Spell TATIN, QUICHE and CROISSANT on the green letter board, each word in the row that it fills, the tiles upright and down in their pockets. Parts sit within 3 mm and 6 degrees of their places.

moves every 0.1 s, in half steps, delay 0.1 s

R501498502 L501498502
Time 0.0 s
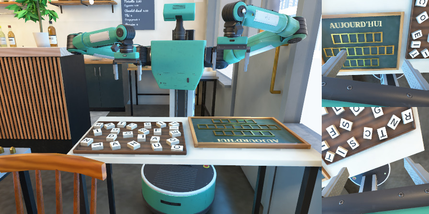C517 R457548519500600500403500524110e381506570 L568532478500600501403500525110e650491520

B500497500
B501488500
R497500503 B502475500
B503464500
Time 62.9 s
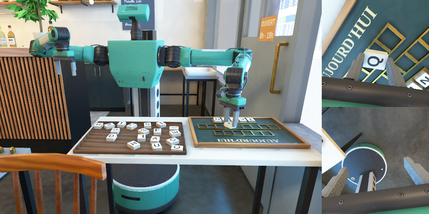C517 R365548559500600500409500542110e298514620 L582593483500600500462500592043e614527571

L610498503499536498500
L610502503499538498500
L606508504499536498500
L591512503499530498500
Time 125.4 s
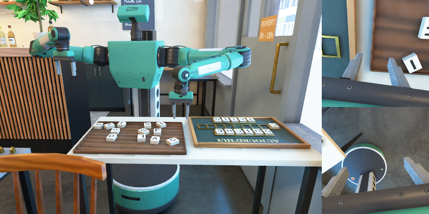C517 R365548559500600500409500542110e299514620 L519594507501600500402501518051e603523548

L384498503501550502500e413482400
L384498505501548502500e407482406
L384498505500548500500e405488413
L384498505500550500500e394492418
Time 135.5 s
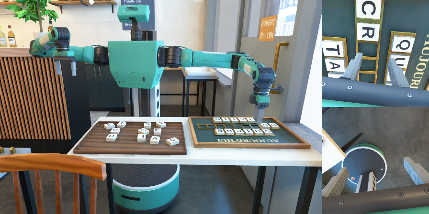C517 R365548559500600500409500542110e299514620 L611595497500600500484500401051e618533591

L395496466500526500500
L393498467500526500500
L393498467501526502500
L395496466499524503500
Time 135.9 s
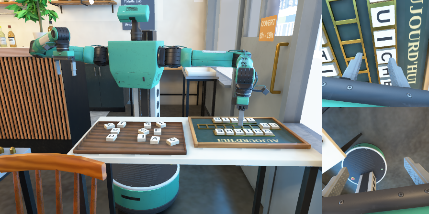C517 R365548559500600500409500542110e299514620 L587594490501600500464500407051e616529580

L395496466498524501500
L395498466500526500500
L395496466500526500500
L395496466498526501500e462480420
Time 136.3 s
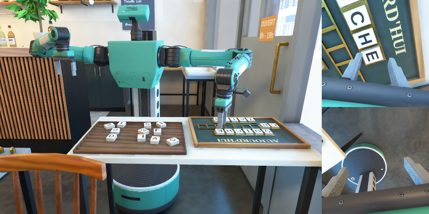C517 R365548559500600500409500542110e299514620 L564594482500600500446500416051e611526564

L395498468498526501500e457476419
L395496466500526500500
L395498466501524502500
L393500467501524502500
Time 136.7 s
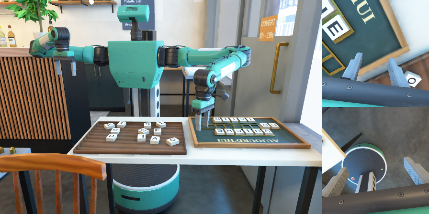C517 R365548559500600500409500542110e299514620 L540594474500600500431500428051e602522546

L397504468500526500500e435488422
L404508470498524501500e436492430
L421512475498520501500e442496443
L445514484498514501500
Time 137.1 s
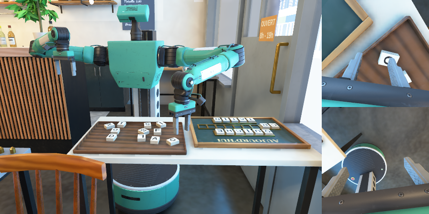C517 R365548559500600500409500542110e299514620 L518596467500600500419500442051e588520529

L465512490500508500500
L482508495501504502500
hold
hold
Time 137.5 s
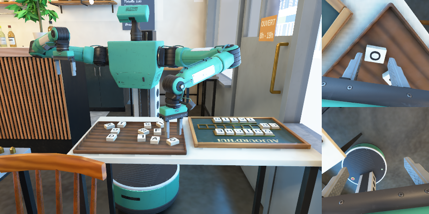C517 R365548559500600500409500542110e299514620 L511599465500600501415500447051e581520523

hold
hold
hold
L503500501
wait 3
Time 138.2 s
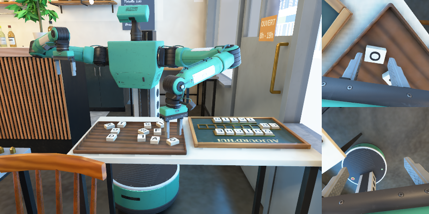C517 R365548559500600500409500542110e299514620 L511599465499600500416500447051e581521523

L501510504
L501522504500502500500
L501526504
L499522503
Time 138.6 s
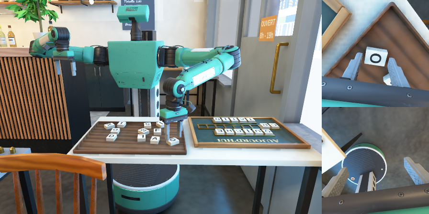C517 R365548559500600500409500542110e299514620 L511602465500600501415500447051e581522523

L499512503
L501504502500500500484
hold
hold
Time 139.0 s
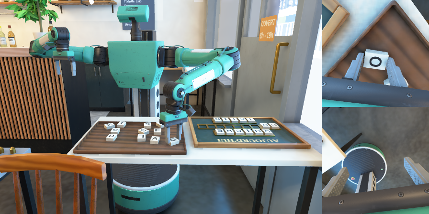C517 R365548559500600500409500542110e299514620 L511605465500600501415500447043e581523522

hold
L501496502
L501480502498500501491
L501464502
L510460505500496500500
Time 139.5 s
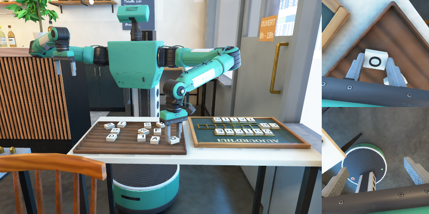C517 R365548559500600500409500542110e299514620 L511601465499600500415499447043e581522523

L525464511502494499500
L546470519500488500500
L565476527500482500500e546492544
L586482533500476500500e554492558
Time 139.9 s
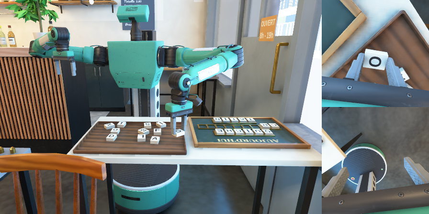C517 R365548559500600500409500542110e299514620 L519595468500600500419500441043e586521528

L600488537500474500500
L605494540500472500500
L608496541502472499500
L606500542502472499500
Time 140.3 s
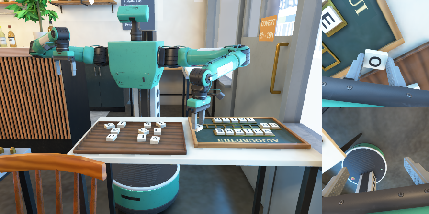C517 R365548559500600500409500542110e299514620 L541593476499600500433499426043e600521544

L606500542499472498500
L606498542499470498500
L606498542502470499500
L606498542502472499500
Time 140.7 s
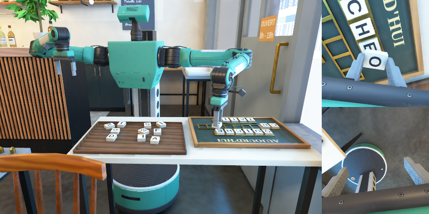C517 R365548559500600500409500542110e299514620 L565593485500600500451500413043e611526563

L603498541500472500500
L605498540500472500500
L606500542499472498500
L603504541499472498500e507518563
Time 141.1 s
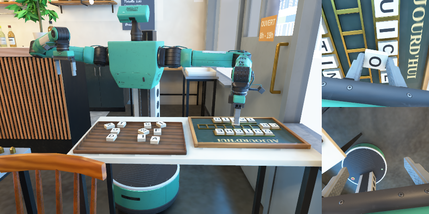C517 R365548559500600500409500542110e299514620 L592593494499600500474500403043e617531584

L603508541500472500500
L586512533500476500500
L568516529501480497500
L546512519499488498500
